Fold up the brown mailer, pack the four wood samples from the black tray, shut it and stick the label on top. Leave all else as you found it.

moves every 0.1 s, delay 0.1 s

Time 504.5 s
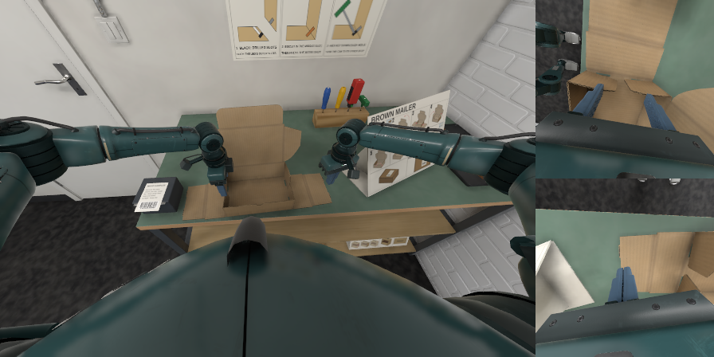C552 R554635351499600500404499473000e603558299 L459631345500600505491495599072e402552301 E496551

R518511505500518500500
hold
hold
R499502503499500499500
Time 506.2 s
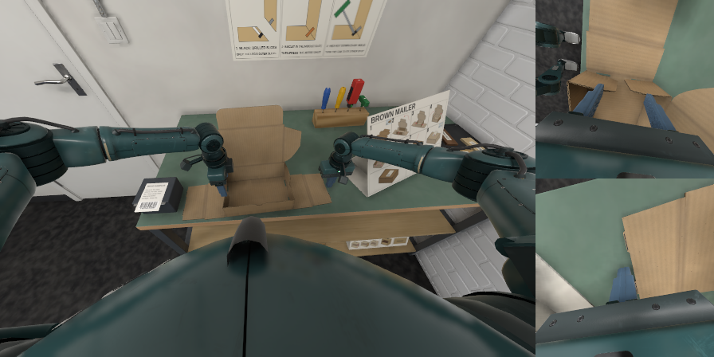C551 R557651359500600500401500489000e596566302 L459631345500600505491495599071e402552301 E496551

hold
hold
R491496501499499505500
R490488500500499509500
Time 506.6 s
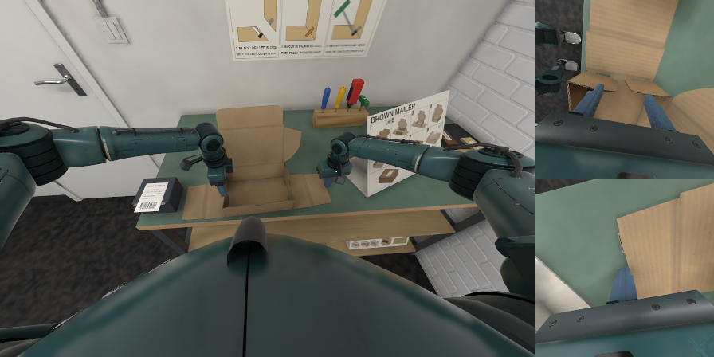C551 R555650358501600500401501489000e595566302 L459631345500600505491495599071e401552301 E496551

R488483501501500515500 L496525497
R487484501501500521500
R487488501501501524500
R486492500501501524500
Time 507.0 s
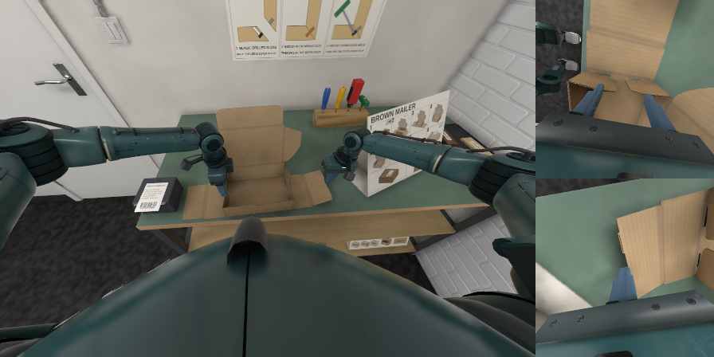C551 R554644358479598502403480489000e601565298 L459631345500600505491495599071e402552301 E496551

R482495500501501523500
R476497499501501521510e506507490
R469496498502501513507
R471491499503502505518
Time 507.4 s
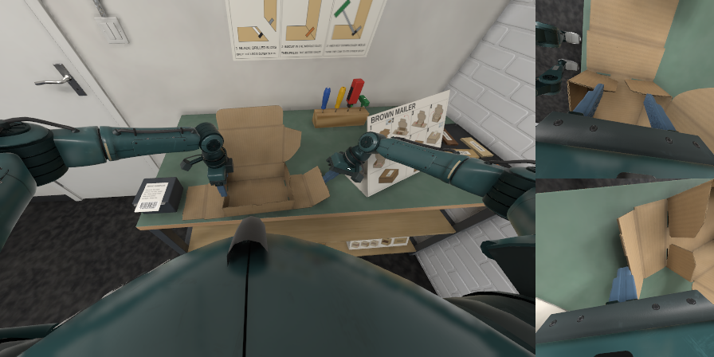C552 R548641357452588505412453490003e606567292 L459631345500600505491495599071e402552301 E496551

R475483499504502501500
R478478500505503501524
R474478499508504502500
R474481499511506502520
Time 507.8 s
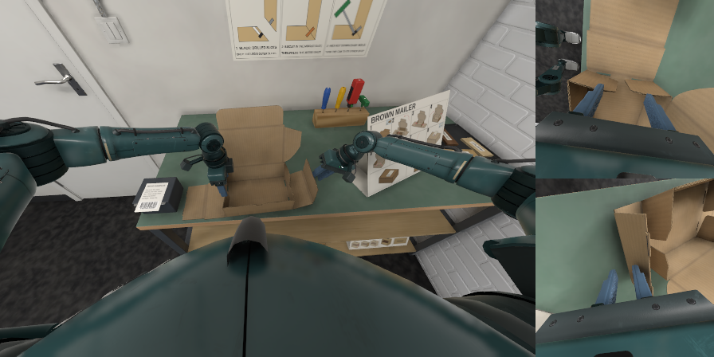C552 R539633356451586513413452490031e608565291 L459631345500600505491495599071e402552301 E496551

R471486499512507503500
R468492498512507504518
R464500497511506504500
R464504497509506503500e491512505
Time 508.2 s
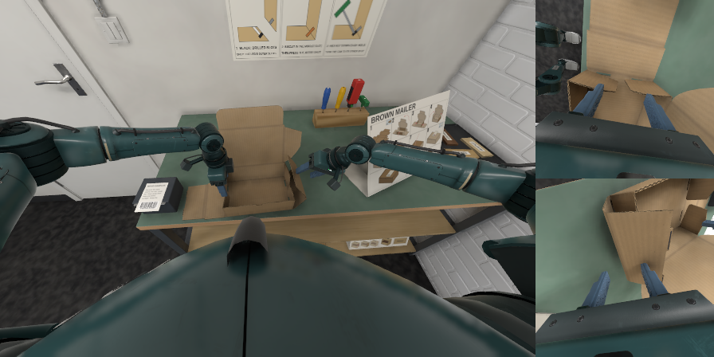C552 R527627355450580534414450490059e610564289 L459631345500600505491495599071e402552301 E496551

R475505499506504502500
hold
hold
hold
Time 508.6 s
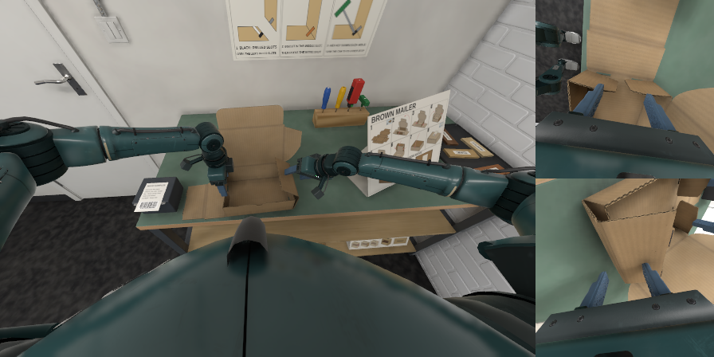C552 R519627354449575542415448490059e607568290 L459631345500600505491495599071e402552301 E496551

R490508502500499492503
R480514502501500485494
R479520505501500482500
R487525507501501481487
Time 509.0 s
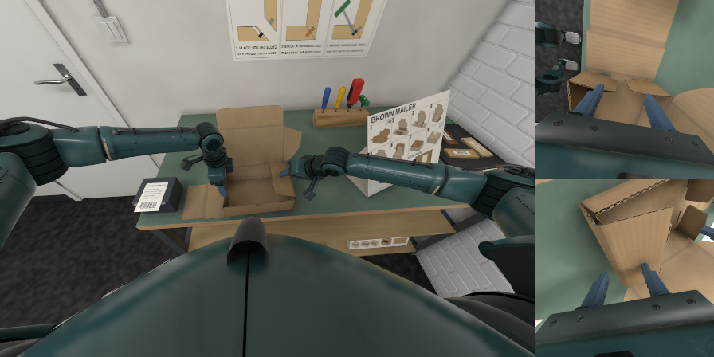C551 R513630353459580543409459489054e603570294 L459631345500600505491495599071e402552301 E496551

R494528509502501480500
R499530509502501480489
R502528507504500481500e473508512
R504530506506500481490e475509509
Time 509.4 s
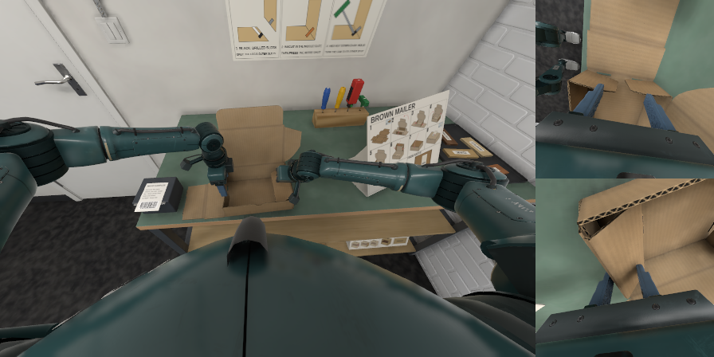C551 R511637356481586547402484489039e591574302 L459631345500600505491495599071e402552302 E496551

R509529506506501480500e477509508
R512527506506501480490
R517525507504500480490
R520524507502501482490
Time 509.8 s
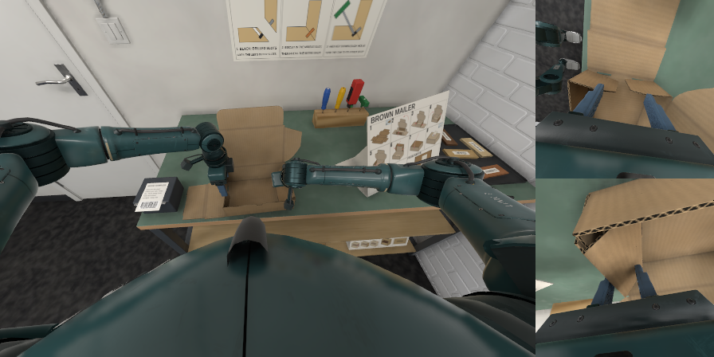C551 R512638356498582557401506487035e584575305 L460631346501600504491496599071e402552302 E496551

R519523507500502486500
hold
hold
hold
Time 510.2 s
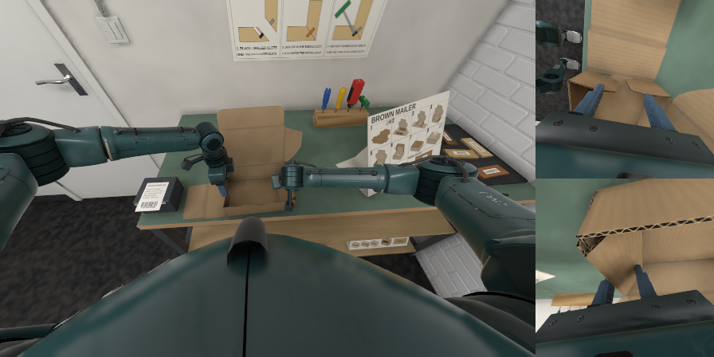C551 R513638356503581559402513486034e583575306 L460631345501600504491496599071e402552302 E496551

hold
hold
hold
hold
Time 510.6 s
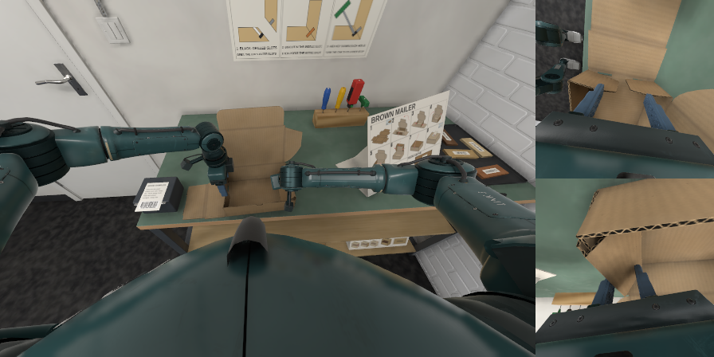C551 R514638356504581559402514486034e582575306 L460631345501600503491497599071e402552302 E496551

hold
hold
R516522506498503493490
hold
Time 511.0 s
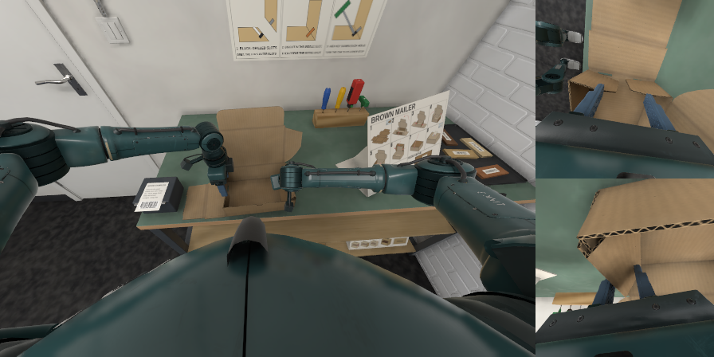C551 R514639356504581559402515487032e582575306 L460631345501600503491497600070e402552302 E496551

hold
R515520506498503493490
hold
R514519506498503494490
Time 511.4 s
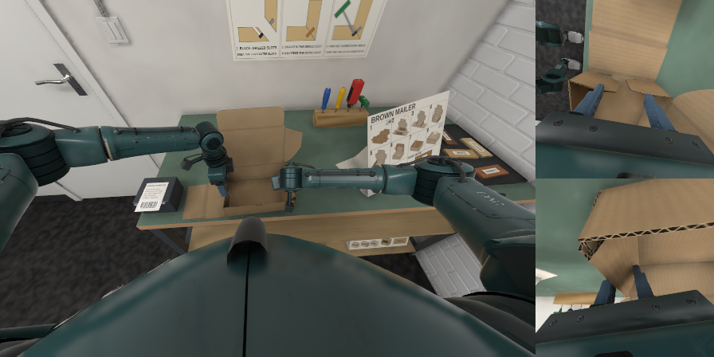C551 R514639356505581559402516487029e582575306 L460631345501600503490497600070e402552302 E496551

R513519506498503494490
R513518505498502494490
hold
hold
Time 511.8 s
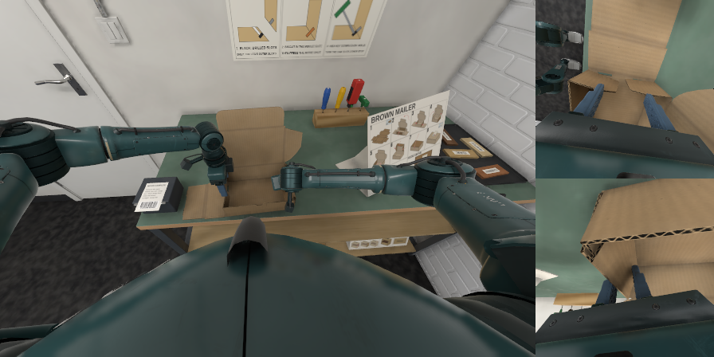C551 R515640356505581559402516487025e582575306 L460631345501600503491497600071e402552302 E496551

R511516505498503494490
R511516505
R510515505499502494490
R510515505499502494490
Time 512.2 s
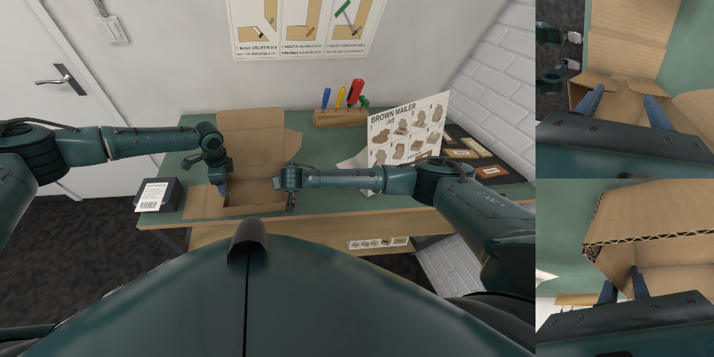C551 R515640356506581558402516487022e582575306 L460632345501600503491497600071e402552302 E496551

R510514505
R509509504499502495504
R508503503
R508497502
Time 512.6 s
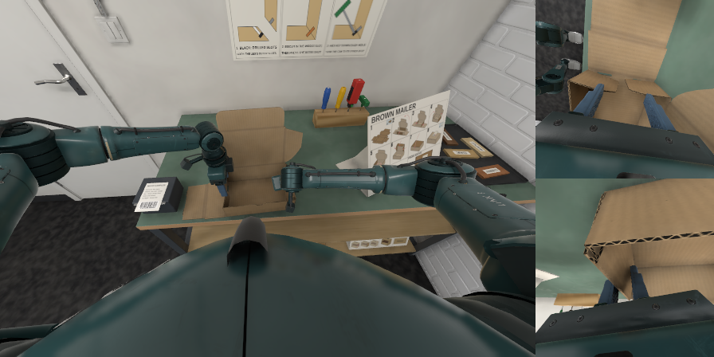C552 R515640356506581558402516487020e582575305 L460631345501600502491498600071e402552301 E496551

R507493502
R507495503
hold
R508501504
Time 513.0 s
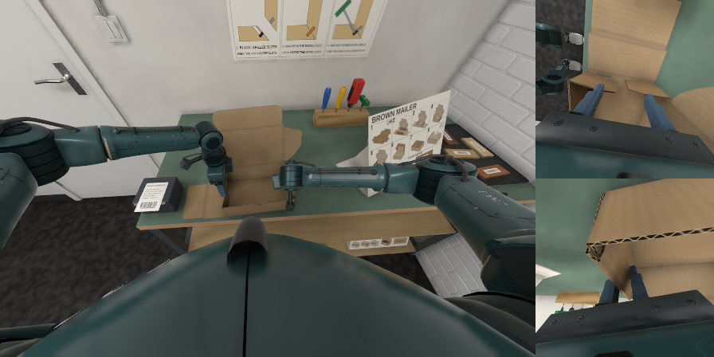C552 R515638355507581558402518487019e583575305 L459631344501600502491498600071e402552301 E496551

hold
R507502504500502497509
hold
hold
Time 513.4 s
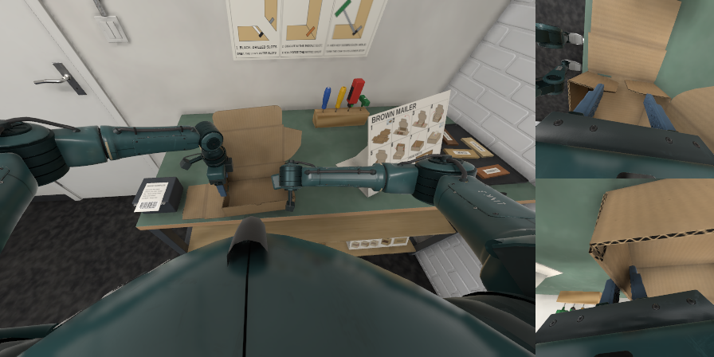C552 R516638355509581558403519488017e582575305 L459632345501600502491498600071e402552301 E496551

hold
hold
hold
R505501503500501498497
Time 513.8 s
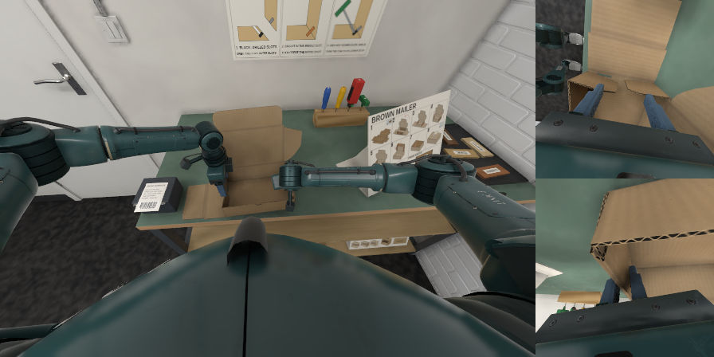C552 R516638355509581558403519488017e582575305 L459632345501600502491498600071e402552301 E496551

hold
R504501503500500499496
hold
R505501504499501498497
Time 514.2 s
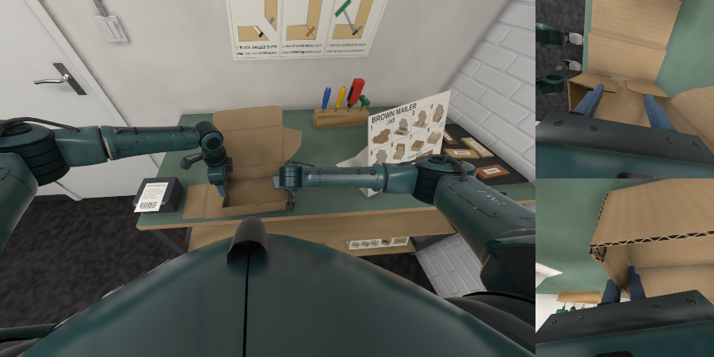C552 R516638355509581558403519488014e582575305 L459632345501600502491498600071e402552301 E496551

hold
R505501504500501498509
R507502504
R508502506500501498513
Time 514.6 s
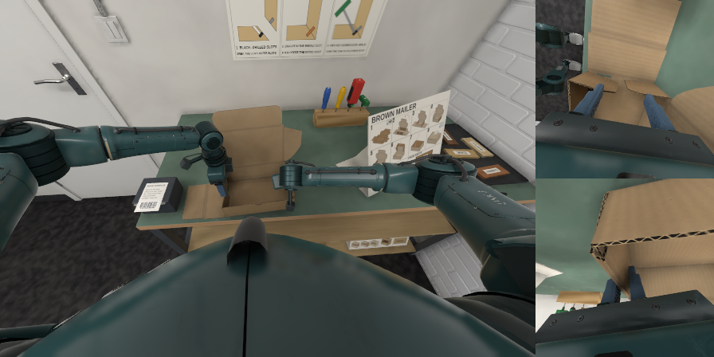C552 R516638355509581558403519488020e582574305 L459632345501600502491498600071e402552301 E496551

R506505506
R506508505e500498501
R505512505
R504516504
